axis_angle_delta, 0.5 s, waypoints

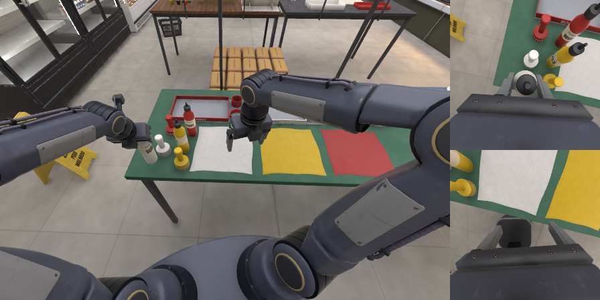R 403 -167 193, 11 3 -99, 7 -100 -2, 100. L 516 173 171, 48 -5 -87, -12 -99 0, 45. Base. Head -13 52. Camera 45 -17 650, 60 -14 -79, -22 -98 0

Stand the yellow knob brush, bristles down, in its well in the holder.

right position: 5.1 15.5 -4.0; rotation: 0.14 -0.85 0.50 20.3
left position: 0.0 14.1 1.1; rotation: -0.47 0.87 0.13 0.2; gripper: 4.2
